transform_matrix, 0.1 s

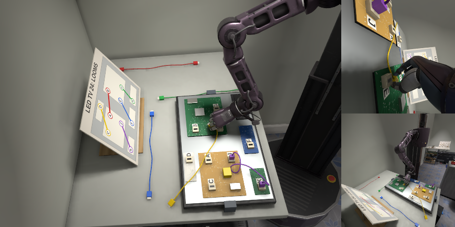R 362 -369 64, -10 -52 -85, 93 -35 11, 5, tips 12 27 104, 17 51 105, 5 38 53, -9 35 48, -18 34 44. Base. Camera 1019 -71 1040, -50 -38 -78, -55 83 -6
matrix: 0.356 0.930 -0.097 0.362 0.781 -0.352 -0.516 -0.369 -0.514 0.108 -0.851 0.064; gripper: 0.005; thumb: 0.012 0.027 0.104; index: 0.017 0.051 0.105; middle: 0.005 0.038 0.053; ring: -0.009 0.035 0.048; little: -0.018 0.034 0.044
base: 0.000 0.000 0.000

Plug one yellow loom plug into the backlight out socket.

matrix: 0.361 0.927 -0.104 0.361 0.791 -0.363 -0.493 -0.370 -0.495 0.096 -0.864 0.074; gripper: 0.000; thumb: 0.020 0.046 0.097; index: 0.016 0.032 0.097; ring: -0.009 0.035 0.047; little: -0.018 0.035 0.043
